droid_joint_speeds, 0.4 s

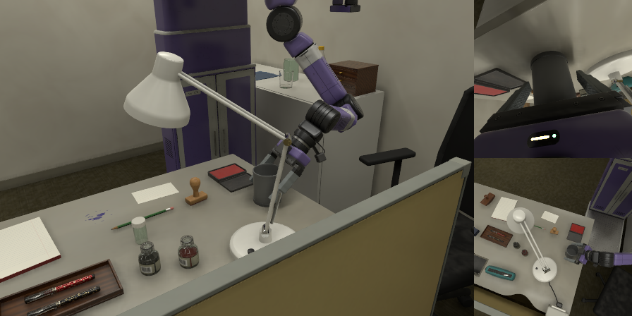R joints -44 37 92 116 -66 -70 35, 637 -343 44, -12 -72 -69, 99 -16 0, 110. Torso joints 378. Camera 1369 -900 553, -77 49 -41, 55 83 -3

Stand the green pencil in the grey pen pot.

[-0.05, 0.13, -0.15, 0.21, -0.16, -0.16, -0.13, 0.00, 0.000]
